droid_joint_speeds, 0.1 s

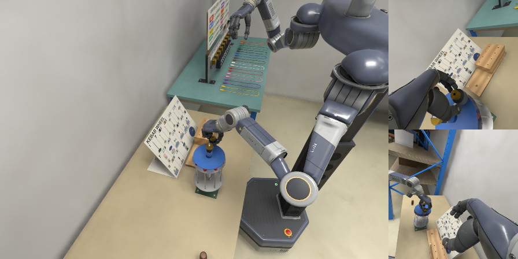R joints 85 67 -34 109 117 -102 -1, 331 -292 1372, 1 42 -91, 79 55 26, 56, tips 15 11 124, 24 82 125, 7 82 126, -10 40 66, -21 39 60. L joints 51 52 -95 106 42 -60 17, 450 66 1052, 0 0 -100, -76 65 0, 34, tips 14 -22 124, 24 -71 125, 7 -70 125, -10 -40 65, -21 -39 58. Torso joints 780. Base. Camera 474 711 1753, 7 -71 -71, -100 -6 -4

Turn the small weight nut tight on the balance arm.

[0.00, 0.00, 0.00, 0.00, 0.00, 0.00, 0.00, 0.42, 0.000, 0.000, 0.000, 0.000, 0.000, 0.000, 0.000, 0.000, 0.000, 0.000, 0.000, 0.000, 0.000, 0.000, 0.000, 0.01, -0.06, 0.01, 0.04, -0.13, -0.06, 0.14, 0.66, -0.007, -0.010, -0.005, 0.000, 0.000, 0.000, 0.000, 0.000, 0.000, 0.000, 0.000, 0.000, 0.000, 0.000, 0.000, 0.000, 0.000, 0.000, 0.00]
